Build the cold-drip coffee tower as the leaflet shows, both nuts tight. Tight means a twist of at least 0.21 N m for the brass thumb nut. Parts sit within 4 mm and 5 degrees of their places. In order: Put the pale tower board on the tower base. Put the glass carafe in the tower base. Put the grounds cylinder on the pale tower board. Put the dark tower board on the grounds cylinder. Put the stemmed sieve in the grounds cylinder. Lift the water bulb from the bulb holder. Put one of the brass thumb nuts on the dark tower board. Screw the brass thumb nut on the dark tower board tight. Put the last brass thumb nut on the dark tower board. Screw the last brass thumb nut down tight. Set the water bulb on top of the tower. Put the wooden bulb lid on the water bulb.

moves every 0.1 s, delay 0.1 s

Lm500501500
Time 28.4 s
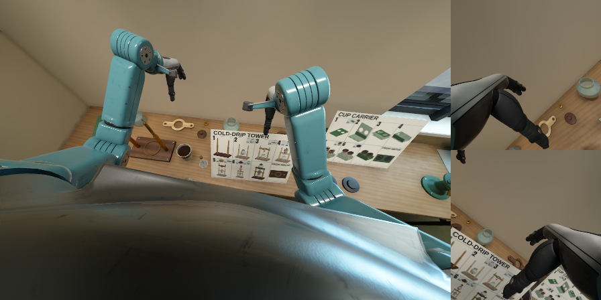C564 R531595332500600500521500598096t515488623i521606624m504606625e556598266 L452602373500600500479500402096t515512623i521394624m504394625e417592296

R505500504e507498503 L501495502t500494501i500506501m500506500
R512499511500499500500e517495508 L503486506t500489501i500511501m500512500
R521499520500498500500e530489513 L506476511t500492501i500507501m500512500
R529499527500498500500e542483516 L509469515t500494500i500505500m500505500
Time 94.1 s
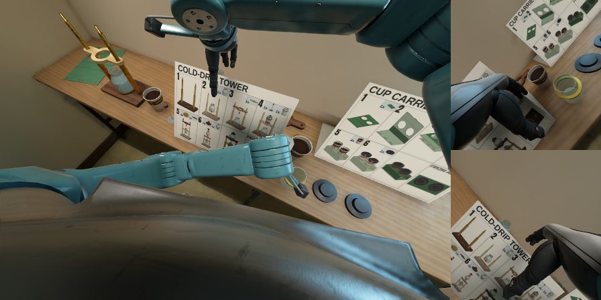C564 R495566341500600500532500595096t515488623i521604625m504606625e559518300 L540608297499600501439500421076t515499625i521408625m504408626e463592291

L541507482499504499500e530475514
L532506488499503499500e523477511
L523507493499503499500e516482509
L515507497e510486508
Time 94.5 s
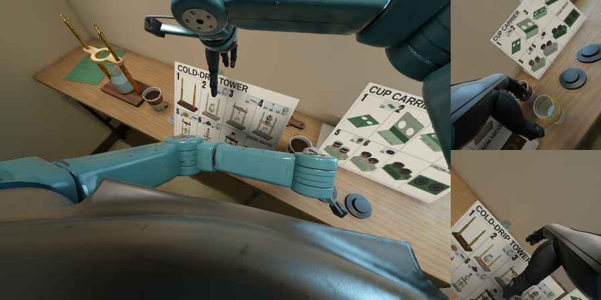C564 R495565341500600500532500595096t515488623i521604625m504606625e559518300 L557611291499600501434500424076t515499624i521408625m504408626e474582295

L508506500e504490507
L502503501e500493506
L500502501500501500500
L499501501500501500500
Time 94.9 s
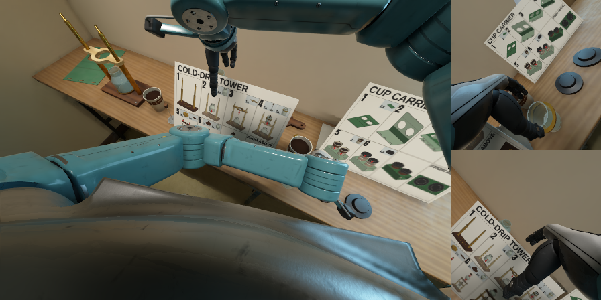C564 R495566341500600500532500595096t515488623i521604625m504606625e559518300 L560613290500600500434500425076t515499624i521408625m504408626e475579298

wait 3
L500500500
hold
hold
Lt500501500i500499500m500499500
L500504500t500503500i500497500m500497500
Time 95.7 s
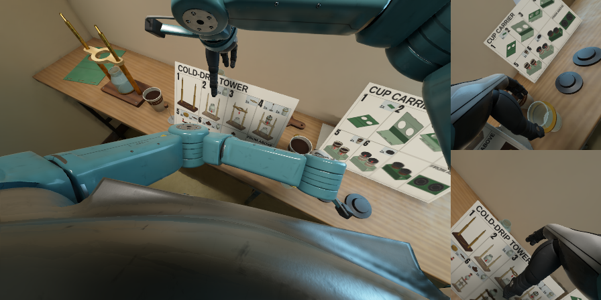C564 R495566341500600500532500595096t515488623i521604625m504606625e559518300 L559613291500600500433500426076t515499624i521408625m504408626e475579298

L499510500
L499515501
L499518501
L500516500
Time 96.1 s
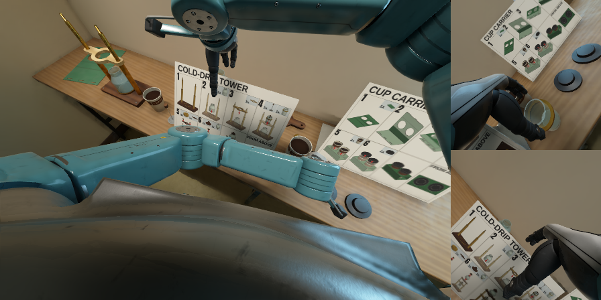C564 R495566341500600500532500595096t515488623i521604625m504606625e559518300 L559619291500600500433500426082t515502624i521405625m504405626e474581297

L500513499
L500509499
L500507500
L500505501
